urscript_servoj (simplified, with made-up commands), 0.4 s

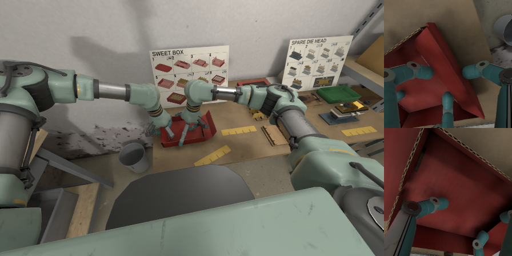R joints 74 26 -85 99 108 -99 12, 486 -63 857, 0 14 -99, -1 99 14, 130, tips 0 -8 143, 92 54 133, -90 53 134. L joints 97 20 -119 99 113 -66 4, 484 50 861, 0 -13 -99, -1 99 -13, 48, tips 0 32 133, 28 -16 133, -28 -16 133. Torso joints 367. Base. Head -10 53. Camera 99 -13 1392, 59 -10 -80, -17 -99 0
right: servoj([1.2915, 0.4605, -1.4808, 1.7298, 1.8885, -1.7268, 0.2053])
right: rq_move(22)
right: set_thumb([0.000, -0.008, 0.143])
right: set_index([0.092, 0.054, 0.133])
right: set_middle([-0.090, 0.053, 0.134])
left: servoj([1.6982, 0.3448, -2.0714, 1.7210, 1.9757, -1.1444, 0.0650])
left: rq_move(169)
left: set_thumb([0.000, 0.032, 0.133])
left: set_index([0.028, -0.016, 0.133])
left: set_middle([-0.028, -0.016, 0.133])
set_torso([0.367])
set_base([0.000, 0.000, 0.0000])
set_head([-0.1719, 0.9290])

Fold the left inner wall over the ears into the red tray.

right: servoj([1.2906, 0.4573, -1.4863, 1.7274, 1.8841, -1.7304, 0.2094])
right: rq_move(49)
right: set_index([0.087, 0.051, 0.136])
right: set_middle([-0.086, 0.051, 0.137])
left: servoj([1.7098, 0.2730, -2.1317, 1.6805, 1.9974, -1.2196, 0.1200])
left: set_thumb([0.000, 0.032, 0.134])
left: set_middle([-0.028, -0.015, 0.133])
